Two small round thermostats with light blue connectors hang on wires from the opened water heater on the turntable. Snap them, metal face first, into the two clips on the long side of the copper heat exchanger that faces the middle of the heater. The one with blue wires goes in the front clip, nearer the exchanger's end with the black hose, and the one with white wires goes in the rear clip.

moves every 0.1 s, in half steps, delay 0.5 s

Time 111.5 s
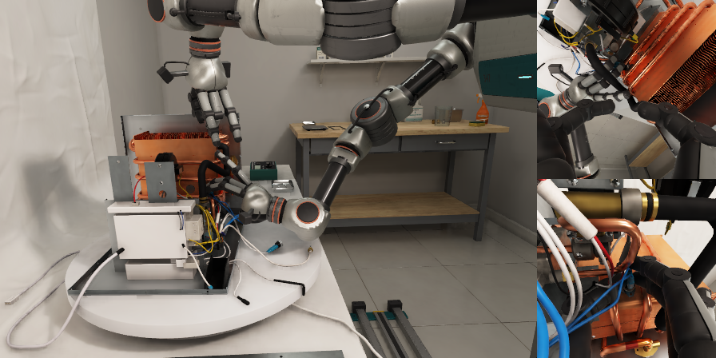C515 R466560450405481526516402487003t500492644i523506646m500513647r477590639e570525485 L467520442489596527446471579023t500521629i523397629m500480631r477398629e529478366

Re504508499
R496502501
R496504501497500500500
R494502500
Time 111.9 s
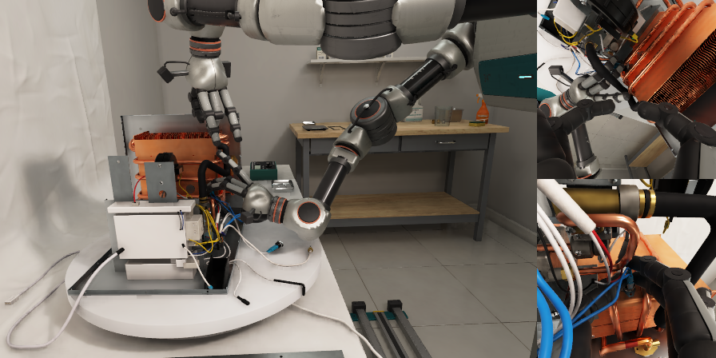C515 R467560450405480526517402487003t500492644i523506646m500513647r477590639e570525485 L467520442489596527446471579023t500521629i523397629m500480631r477398629e529478366

hold
R494504500
hold
hold
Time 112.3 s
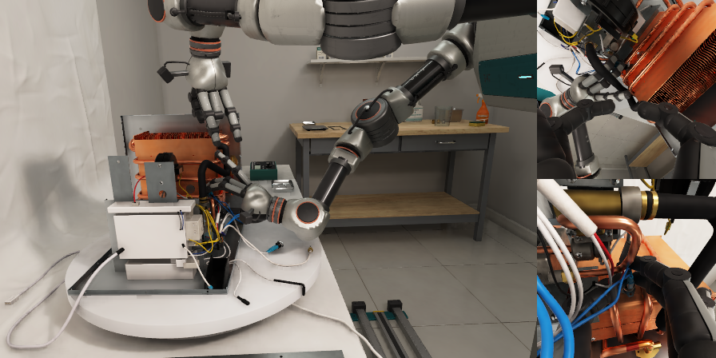C515 R466560450405480525517402488003t500492644i523506646m500513647r477590639e570526484 L467520442489596527446471579023t500521629i523397629m500480631r477398629e529478366

hold
R497504500500496500500
R500504500500492500500
R501502502500492500500
